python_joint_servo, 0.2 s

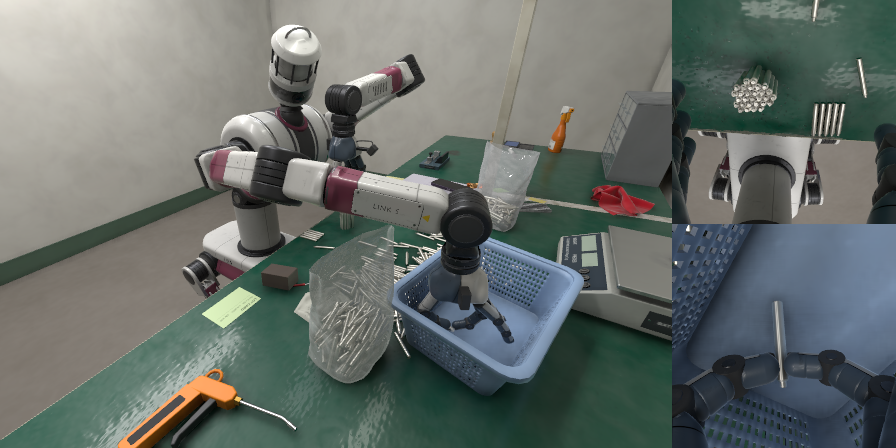R joints 142 21 57 44 -60 -78 -11, 850 -265 35, 6 3 -100, 89 46 7, 2, tips 0 -12 129, 23 93 137, 0 8 131, -23 91 138. L joints 161 13 88 116 122 81 10, 460 -24 152, 0 0 -100, 0 -100 0, 126, tips 0 76 145, 23 -74 147, 0 -74 147, -23 -74 147. Torso joints 16. Camera 913 -722 492, -50 72 -49, 83 56 -3
right.servo_j([2.477, 0.361, 0.999, 0.762, -1.042, -1.367, -0.186])
right.gripper.move(0.002)
right.move_thumb(0.000, -0.012, 0.129)
right.move_index(0.023, 0.093, 0.137)
right.move_middle(0.000, 0.008, 0.131)
right.move_ring(-0.023, 0.091, 0.138)
left.servo_j([2.811, 0.235, 1.532, 2.029, 2.136, 1.418, 0.168])
left.gripper.move(0.126)
left.move_thumb(0.000, 0.076, 0.145)
left.move_index(0.023, -0.074, 0.147)
left.move_middle(0.000, -0.074, 0.147)
left.move_ring(-0.023, -0.074, 0.147)
torso.move(0.016)

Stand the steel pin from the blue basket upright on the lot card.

right.servo_j([2.462, 0.360, 0.997, 0.745, -1.041, -1.359, -0.200])
right.gripper.move(0.000)
right.move_thumb(0.000, -0.010, 0.128)
right.move_index(0.023, 0.096, 0.135)
right.move_middle(0.000, 0.005, 0.129)
